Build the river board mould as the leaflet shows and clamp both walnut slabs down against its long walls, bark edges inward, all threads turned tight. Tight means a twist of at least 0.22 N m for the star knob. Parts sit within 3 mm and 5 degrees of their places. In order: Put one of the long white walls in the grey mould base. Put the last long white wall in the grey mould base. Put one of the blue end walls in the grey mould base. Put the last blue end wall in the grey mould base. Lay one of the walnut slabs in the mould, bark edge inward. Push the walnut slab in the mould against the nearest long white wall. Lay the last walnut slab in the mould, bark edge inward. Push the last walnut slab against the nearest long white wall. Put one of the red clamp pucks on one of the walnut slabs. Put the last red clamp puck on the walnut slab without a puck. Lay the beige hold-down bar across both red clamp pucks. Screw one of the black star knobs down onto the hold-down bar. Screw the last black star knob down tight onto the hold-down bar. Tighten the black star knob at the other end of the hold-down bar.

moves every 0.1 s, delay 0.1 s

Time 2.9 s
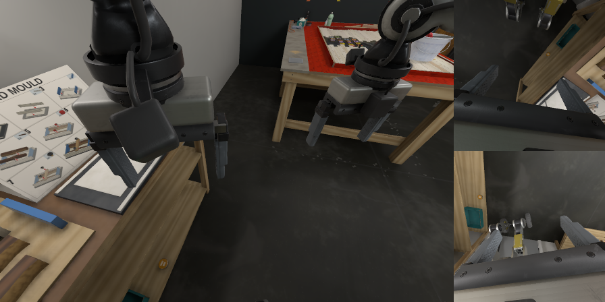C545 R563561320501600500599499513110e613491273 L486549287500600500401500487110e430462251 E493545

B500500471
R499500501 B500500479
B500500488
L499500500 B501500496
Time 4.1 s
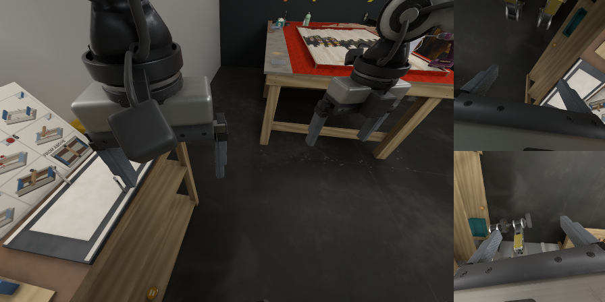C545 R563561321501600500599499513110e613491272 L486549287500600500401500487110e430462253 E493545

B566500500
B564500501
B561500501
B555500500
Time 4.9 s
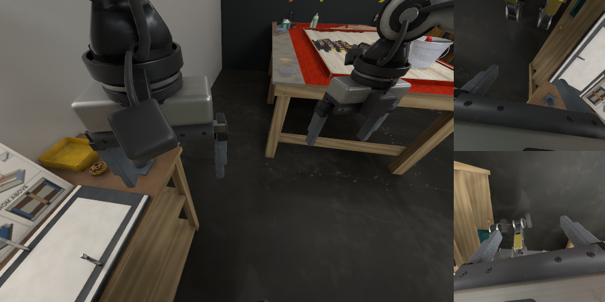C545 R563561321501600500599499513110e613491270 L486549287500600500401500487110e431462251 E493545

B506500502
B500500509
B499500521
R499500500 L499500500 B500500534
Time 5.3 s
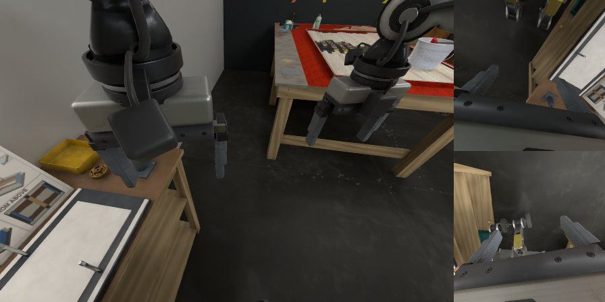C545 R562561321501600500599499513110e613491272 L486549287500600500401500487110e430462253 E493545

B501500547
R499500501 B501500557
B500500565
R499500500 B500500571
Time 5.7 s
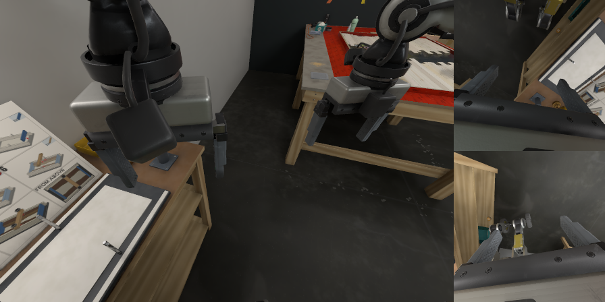C545 R562561321501600500599499513110e614491269 L485549287500600500401500487110e431462254 E493545

B500500575
L499500500 B500500575
B500500573
B500500569
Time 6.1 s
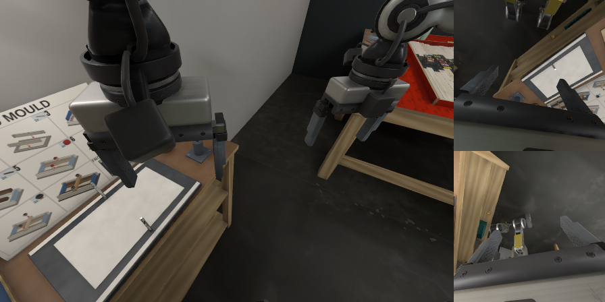C545 R562561321501600500599499513110e613490272 L485549287500600500401500487110e430462252 E493545

B500500563
L501500500 B500500554
B500500543
B500500531
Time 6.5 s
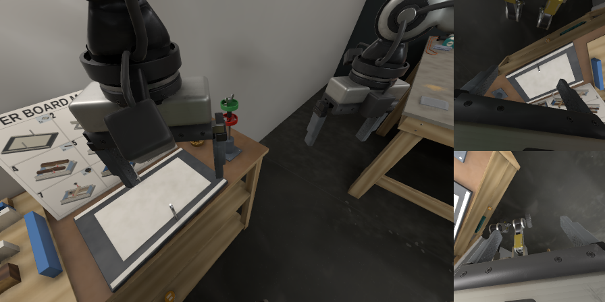C545 R562561321501600500599499513110e614490270 L485549287500600500401500487110e431462254 E493545

R501500500 B500500518
hold
R502500499 L501500500
R501500499
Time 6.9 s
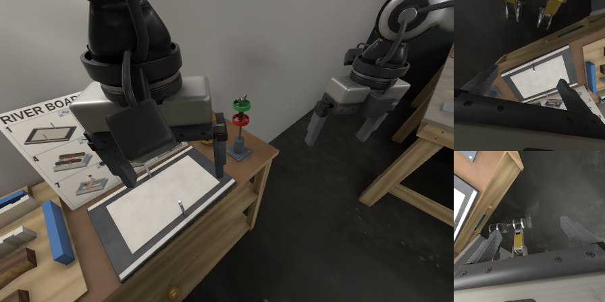C545 R562561321501600500599499513110e613490272 L485549287500600500401500487110e430462252 E493545

R500500500
hold
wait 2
E505501
E525503
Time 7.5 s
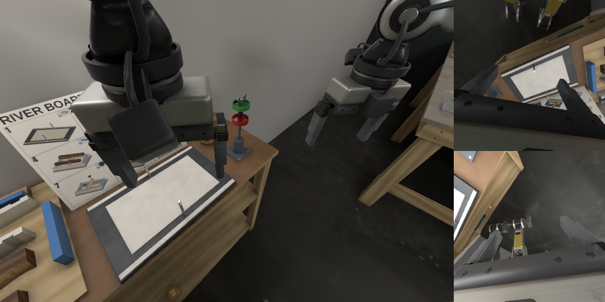C545 R563561321501600500599499513110e613491272 L486549287500600500401500487110e430462253 E493545

E556507
E590512
E618516
E632518
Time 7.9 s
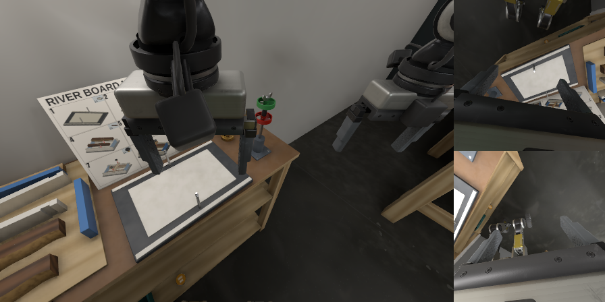C547 R583560303501600500599499488110e620490243 L500548290500600500401500512110e438462271 E507547

E632517
E616515
E586511
E550507
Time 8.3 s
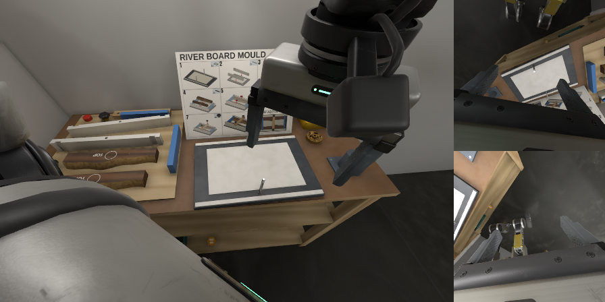C551 R609559258501600499582499442110e613489188 L529547285500600500418500557110e465460297 E535550

hold
hold
hold
hold
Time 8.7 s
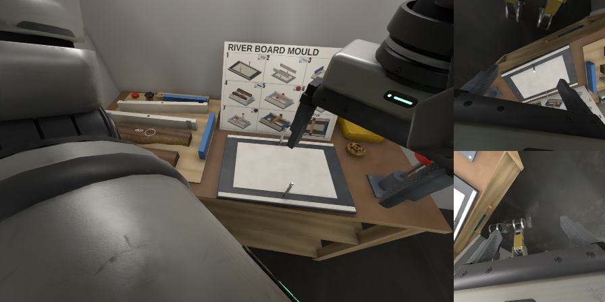C552 R612559240500600499571499429110e604488170 L538546280500600500429500571110e477460303 E545552

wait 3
L501499500
L504497502498499499500e499504508
L507495503496497497500e498508516
L510493506495496496500e497512523
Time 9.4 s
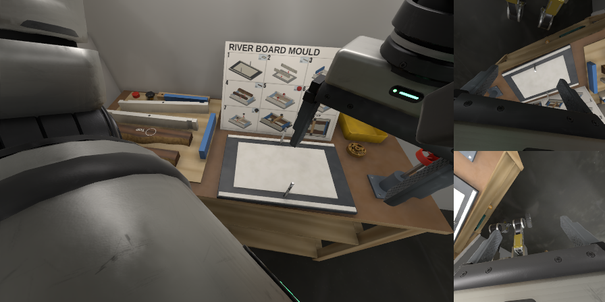C552 R612559240500600499570499429110e604488170 L540545281502600497428503569110e477462307 E545552

L514491510494494495500e496516528
L516490515492491494500e494521532
L517489522491489493500e491526536
L517490530490486492500e488531538
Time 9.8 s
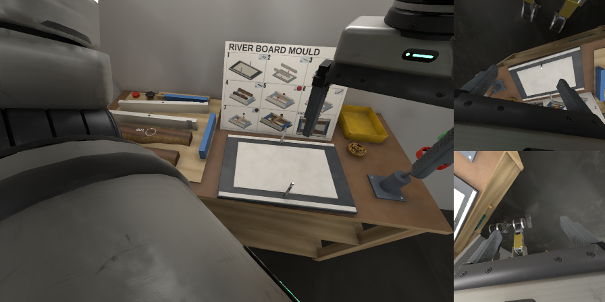C552 R612559240500600499570499429110e604488170 L545541286510599489422515561110e475467316 E545552

L516493539490482492500e485537539
L514496550489478493500e481543537
L508502561489474495500e477546533
L500509571489470497500e472549529
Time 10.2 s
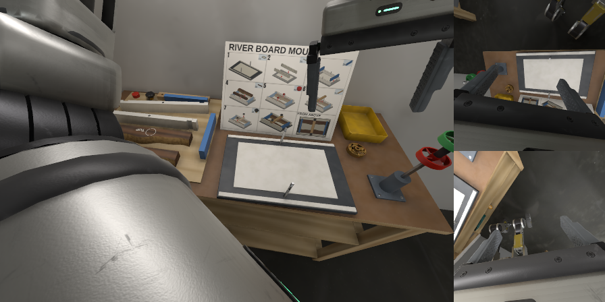C552 R612559240500600499570499429110e604488170 L552539308528594478410533527110e466488336 E545552

L490518578489467498500e468551523
L478528583490464501500e464551516
L463536586491462504500e461547508
L448543584492460507500e457541500
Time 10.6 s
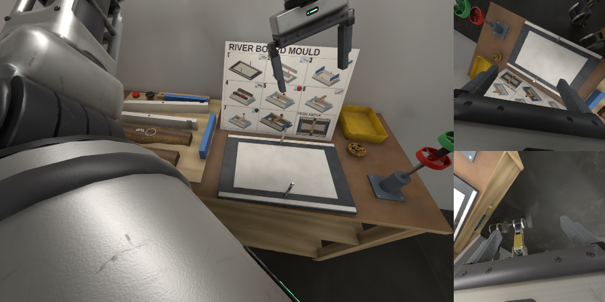C552 R612559240500600499570499429110e604488170 L545548339537591480408533479110e455505343 E545552

L434547578493460509500e457537494
L422548569495461511500e457533489
L413547559496462513500e458524484
L408542547496464515500e463515483
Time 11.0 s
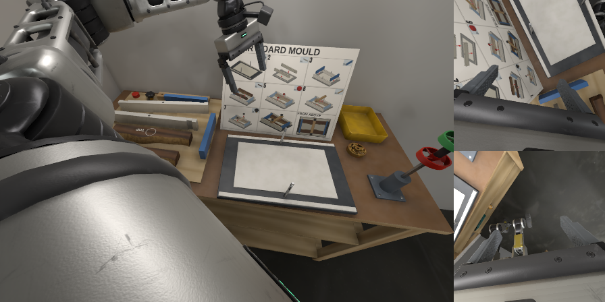C552 R612559240500600499570499429110e604488170 L514569371533594492433517428110e437522341 E545552

L407536536497467515500e467511482
L411528525498471514500
L419521516499475513500
L430514510500479512500
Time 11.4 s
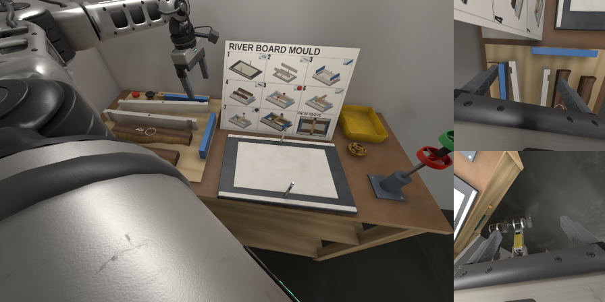C552 R612558240500600499570499429110e604488170 L475583385514599499472503404110e422526332 E545552

L444509505500483510500
L459505502500488508500
L476502501500493505500
L491500500
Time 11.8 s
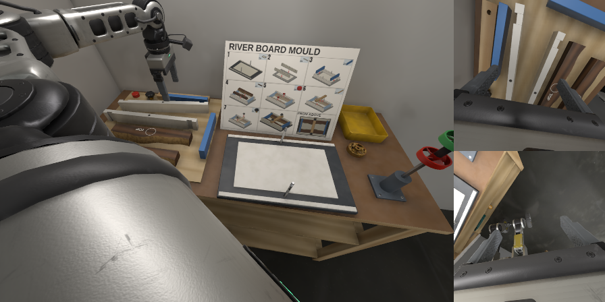C552 R612558240500600499570499429110e604488170 L452586387501600500495500400110e414527326 E545552

L498500500
hold
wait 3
L501500500
L502500500
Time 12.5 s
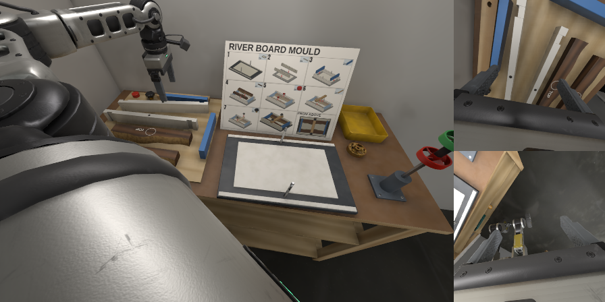C552 R612558240500600499570499429110e604488170 L451586387500600500496500400110e414527326 E545552

hold
hold
hold
L496504503500500500460
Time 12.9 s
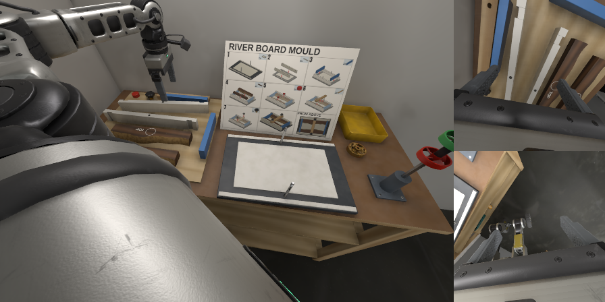C552 R612558240500600499570499429110e604488170 L452586387500600500496500400110e414527326 E545552

L491510507500500500460
L484519512500500500460
L478526517500500500460
L475530520500500500468
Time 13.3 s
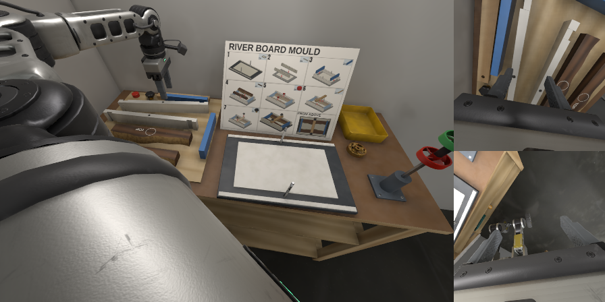C552 R612558240500600499570499429110e604488170 L447592391500600500496500400046e415527327 E545552

L475529520
L481521515
L488513509
L495506504
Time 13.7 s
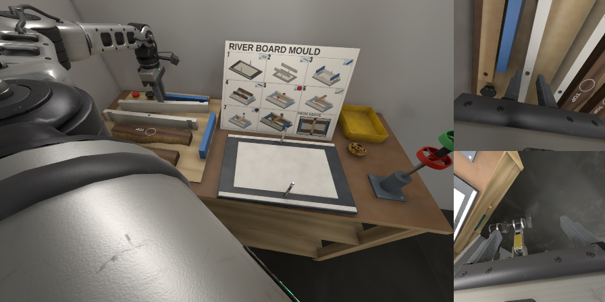C552 R612558240500600499570499429110e604488170 L437603399500600500496500400028e420529331 E545552

hold
hold
hold
L501505500500499501500
L501511499
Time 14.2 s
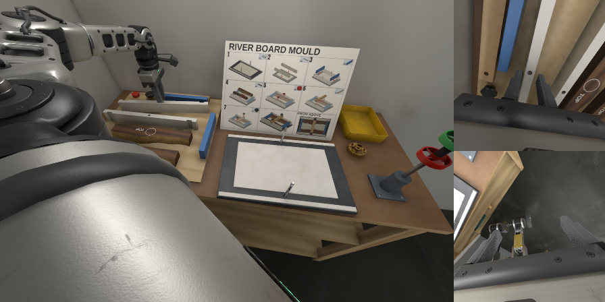C552 R612558240500600499570499429110e604488170 L437604399500600500496500400028e421529331 E545552

L501517499
L500519500
L500517500
L500512500
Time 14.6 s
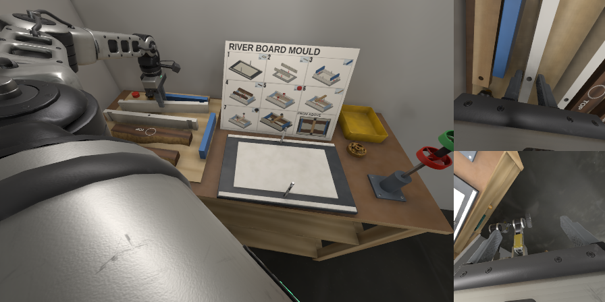C552 R612558240500600499570499429110e604488170 L437611399499600500497500400028e423531333 E545552

L500506500
hold
hold
hold
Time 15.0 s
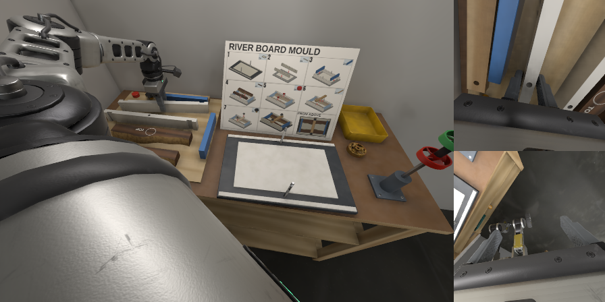C552 R612558240500600499570499429110e604488170 L437614399499600500497500400028e424531333 E545552

L500499500500500500472
hold
hold
hold
L500495500
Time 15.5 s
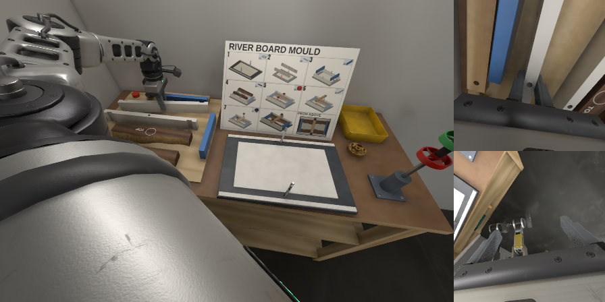C552 R612558240500600499570499429110e604488170 L437613399499600500497500400019e423531333 E545552

L500487500
L500471501
L500454500
L505446496
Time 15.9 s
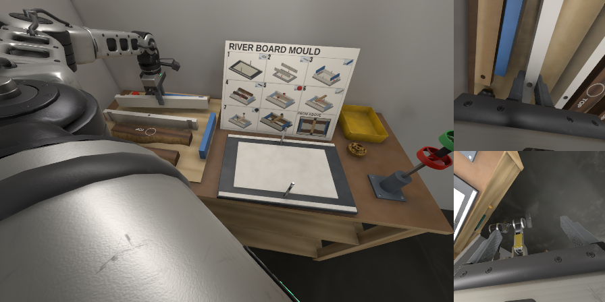C552 R612558240500600499570499429110e604488170 L437602399499600500497500400019e420529331 E545552

L512448489
L523459479500501499500
L535472468
L543483460500501500500
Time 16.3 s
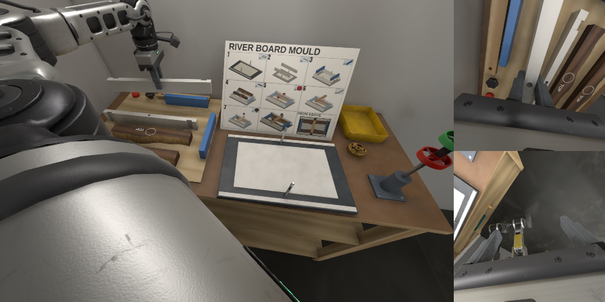C552 R612558240500600499570499429110e604488170 L444585392500600500496500400019e416527327 E545552

L547492457
L548499457
L548502457499502499500
L548503456
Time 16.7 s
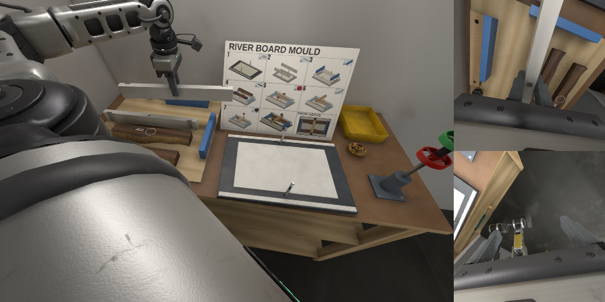C552 R612558240500600499570499429110e604488170 L464582375499600501495501400019e412526324 E545552

L548503456
L549503456499501500500
L549503456499502500500
Re500500501 L548503456e527500521
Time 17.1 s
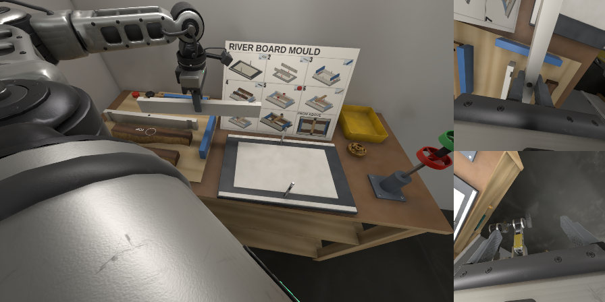C552 R612558240500600499570499429110e604488170 L484583356499600501493501400019e416527328 E545552

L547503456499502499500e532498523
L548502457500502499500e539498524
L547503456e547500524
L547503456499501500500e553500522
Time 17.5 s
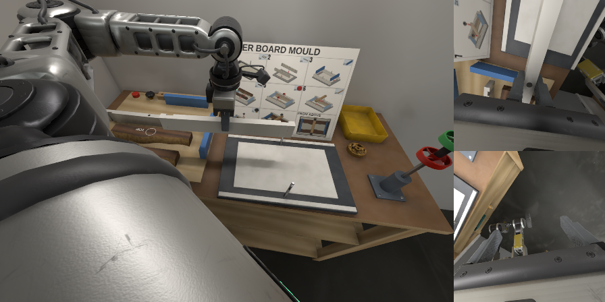C552 R612558240500600499570499429110e604488170 L507585335500600501491501400019e436527340 E545552

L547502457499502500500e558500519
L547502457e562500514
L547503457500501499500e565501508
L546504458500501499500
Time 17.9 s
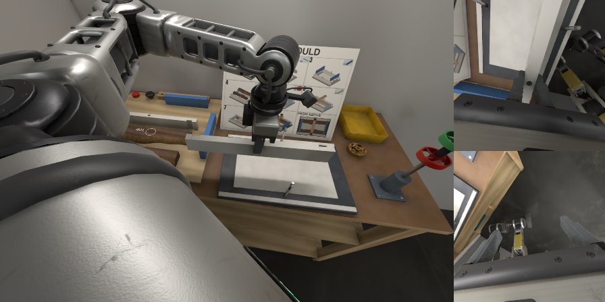C552 R612558240500600499570499429110e604488170 L525586319499600500489500401017e456527346 E545552

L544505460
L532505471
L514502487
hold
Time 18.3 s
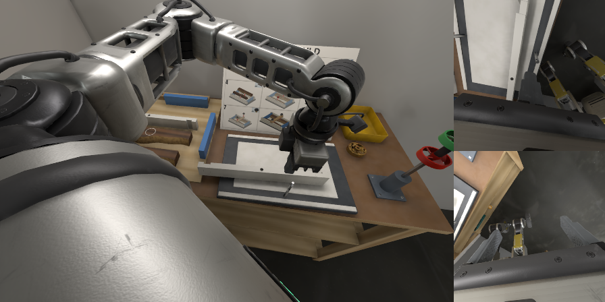C552 R612558240500600499570499429110e603488170 L541588304500600501488501401000e482528345 E545552

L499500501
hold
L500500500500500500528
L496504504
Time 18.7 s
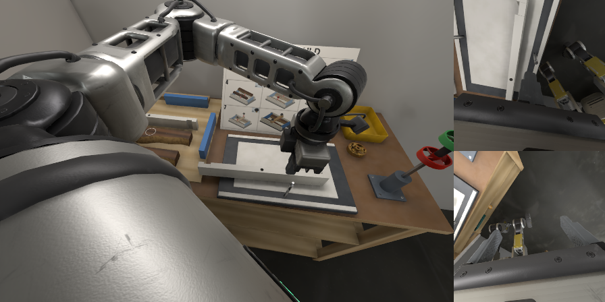C552 R612558240500600499570499429110e603488170 L541588305500600501489501401002e482528345 E545552

L490511509
L480521518500499500500
L473528525
L475526523500499500500
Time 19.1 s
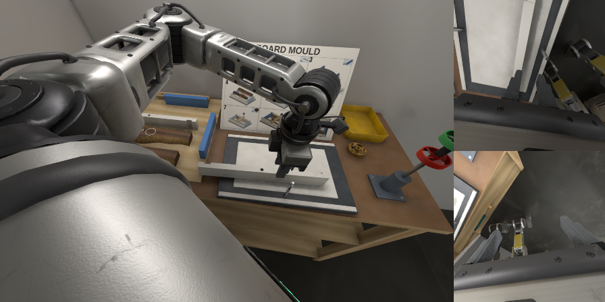C552 R612558240500600499570499429110e603488170 L535594310500600501489501401028e475531346 E545552

L482518516
L491509508500500500500
L497503503
hold
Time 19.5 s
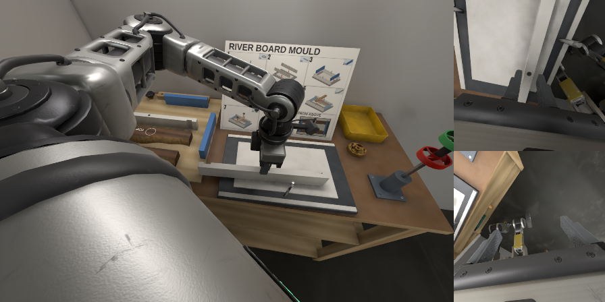C552 R612558240500600499570499429110e604488170 L528601316500600500490500401028e464534347 E545552

hold
L500505500
L500511499
L500517499
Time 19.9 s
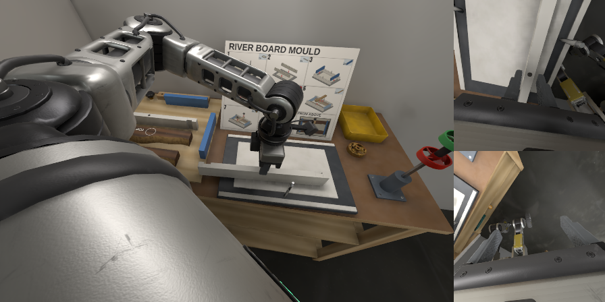C552 R612558240500600499570499429110e604488170 L528603316500600500490500401028e464535346 E545552

L500520500
L500517500
L500511500
L500505500
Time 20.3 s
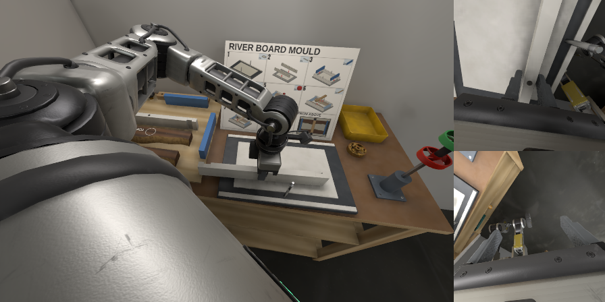C552 R612558240500600499570499429110e603488170 L528610316500600500490500401028e465538346 E545552

L500502500
hold
L500500500
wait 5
L499500500500500500472
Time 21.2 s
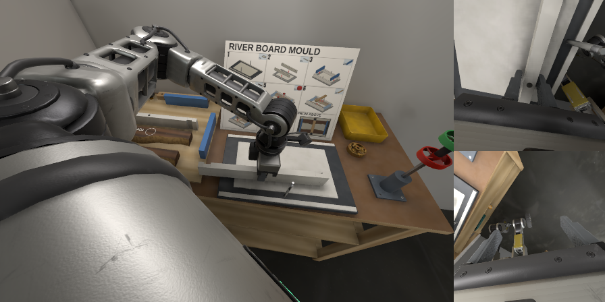C552 R612558240500600499570499429110e603488170 L528611316500600500490500401028e465538346 E545552

hold
hold
hold
L500495500
L500486500
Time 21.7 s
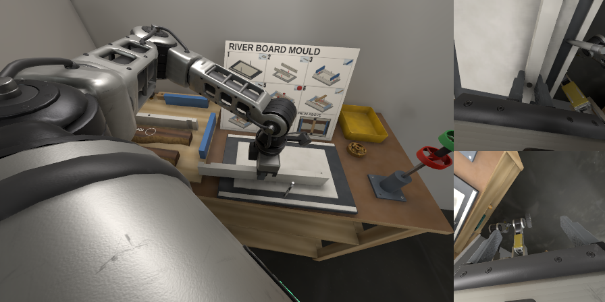C552 R612558240500600499570499429110e603488170 L528611316500600500490500401019e465538346 E545552

L501470500e498484502
L501452500e498476502
L506448496e504476502
L513456488
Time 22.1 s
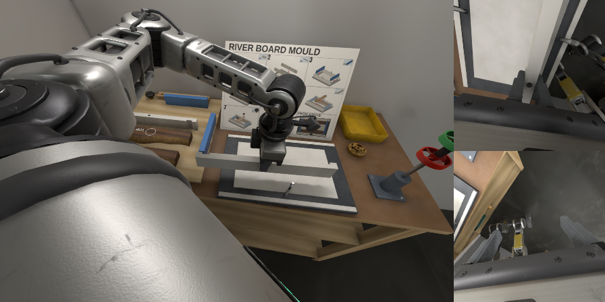C552 R612558240500600499570499429110e604488170 L528596316500600500490500400019e464532347 E545552

L524472478499501500500
L534490470499502500500
L533503471
L524508478
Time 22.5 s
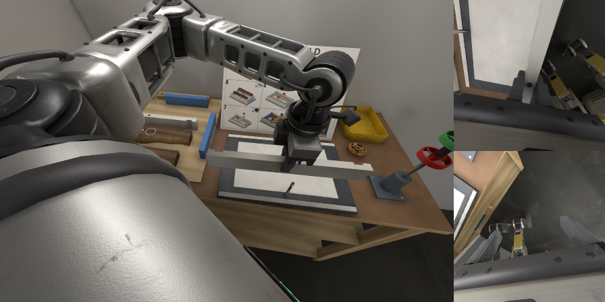C552 R612558240500600499570499429110e603488170 L541587304499600500488500401019e482528345 E545552

L513507488
hold
hold
L500499500
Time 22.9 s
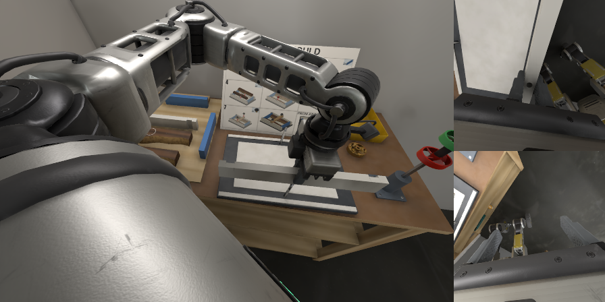C552 R612558240500600499570499429110e603488170 L545589301500600500488500401019e486529344 E545552

hold
L500501500
L500503500
L501504501
L501504500501500500500
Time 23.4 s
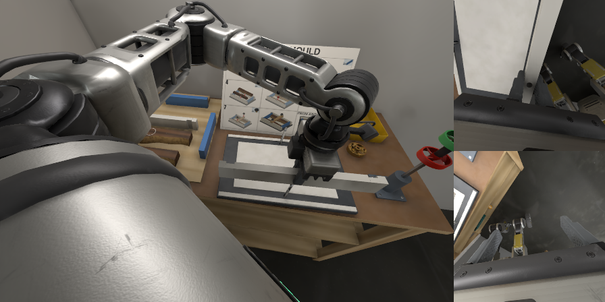C552 R612558240500600499570499429110e603488170 L545590301500600499488499401019e486530344 E545552

L500505500
L500505500
L500505500
L500505500
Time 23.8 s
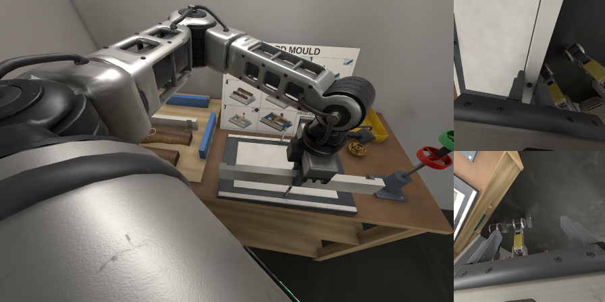C552 R612558240500600499570499429110e603488170 L545592302500600500488500401019e487531344 E545552

L500505500
L500504500
L500503500
hold
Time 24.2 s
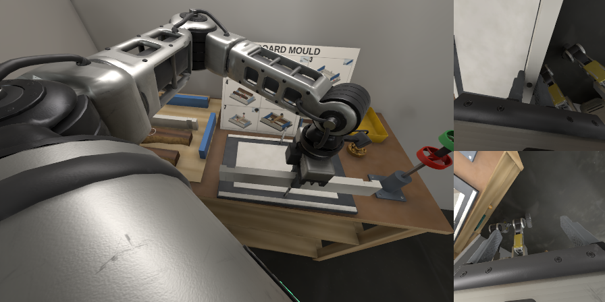C552 R612558240500600499570499429110e603488170 L545595302500600500488500401019e487532344 E545552

hold
L500500500
L499498500
L499497500
hold
L500499500
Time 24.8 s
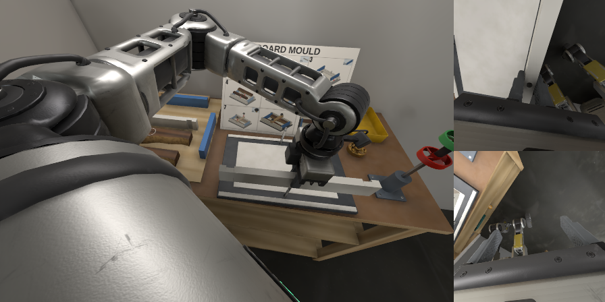C552 R612558240500600499570499429110e603488170 L545594302500600500488500401019e487532344 E545552

L500502500
L500503500
L500501500
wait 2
L500500500
L501498500
L502497500
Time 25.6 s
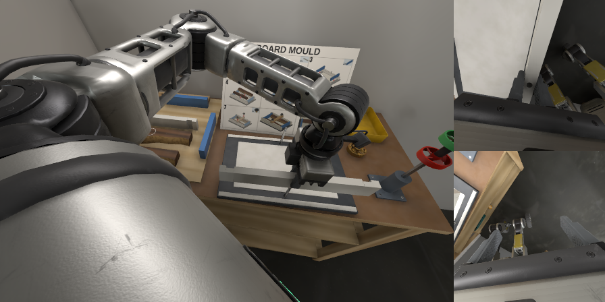C552 R612558240500600499570499429110e603488170 L545595302500600500488500401019e487532344 E545552

hold
L501499500
L500502500
hold
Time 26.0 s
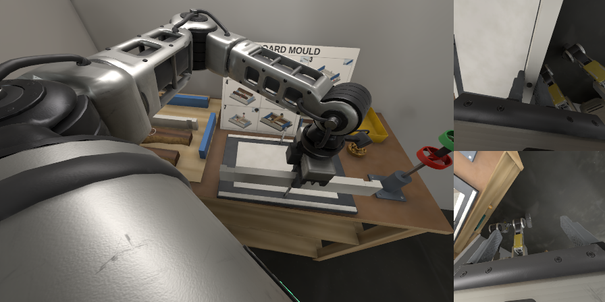C552 R612558240500600499570499429110e603488170 L545594302500600500488500401019e487532344 E545552

L500501500
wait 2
L500500500
L500498501
L499497501
hold
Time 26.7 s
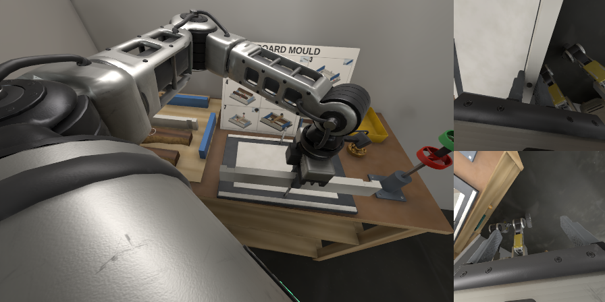C552 R612558240500600499570499429110e603488170 L545594302500600500488500401019e487532344 E545552

L500499501
L501501501
L501502501
hold
